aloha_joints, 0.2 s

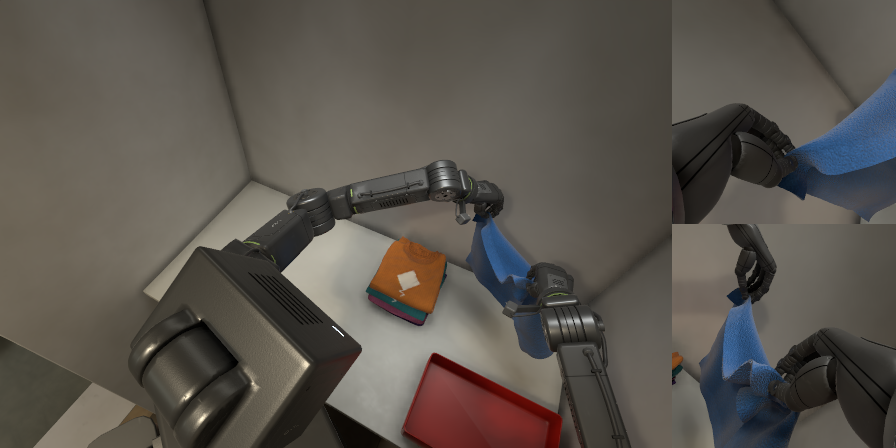R joints 75 26 -75 88 50 -43 30, 642 21 400, 28 24 -93, 72 59 37, 2, tips 16 35 103, 19 50 106, 3 49 105, -11 43 102, -23 44 92. L joints 59 39 -45 85 46 -57 19, 695 208 401, 30 -7 -95, -92 24 -31, 0, tips 15 -37 102, 18 -50 106, 4 -48 105, -10 -44 102, -23 -45 92. Torso joints 909. Base. Camera 110 -110 1069, 29 55 -78, 88 -48 -1
[1.027, 0.673, -0.779, 1.477, 0.794, -0.997, 0.328, 0.00, 0.015, -0.037, 0.102, 0.018, -0.050, 0.106, 0.004, -0.048, 0.105, -0.010, -0.044, 0.102, -0.023, -0.045, 0.092, 1.307, 0.446, -1.309, 1.534, 0.879, -0.754, 0.522, 0.03, 0.016, 0.035, 0.103, 0.019, 0.050, 0.106, 0.003, 0.049, 0.105, -0.011, 0.043, 0.102, -0.023, 0.044, 0.092, 0.909, 0.000, 0.000, 0.000]

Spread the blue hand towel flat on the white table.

[1.026, 0.675, -0.778, 1.480, 0.795, -0.997, 0.329, 0.01, 0.015, -0.051, 0.096, 0.017, -0.037, 0.101, 0.004, -0.043, 0.103, -0.010, -0.044, 0.102, -0.023, -0.045, 0.092, 1.307, 0.447, -1.309, 1.537, 0.877, -0.756, 0.524, 0.00, 0.015, 0.051, 0.096, 0.017, 0.037, 0.101, 0.004, 0.042, 0.102, -0.011, 0.042, 0.102, -0.023, 0.044, 0.092, 0.909, -0.024, 0.040, 0.032]
